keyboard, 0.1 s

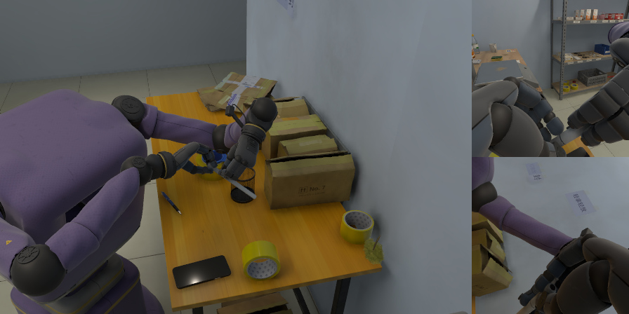R -71 650 893, 77 62 13, 32 -56 77, 0, tips 17 30 105, 26 45 106, 7 45 106. L -36 671 884, -63 76 -17, -18 7 98, 4, tips 12 -22 107, 26 -42 98, 7 -42 98. Camera 940, 0 57 82, 100 1 0

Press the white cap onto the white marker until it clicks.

R> a3 r3 L> x4 thumb 2 1 0 index 0 4 -1 middle 0 3 -1
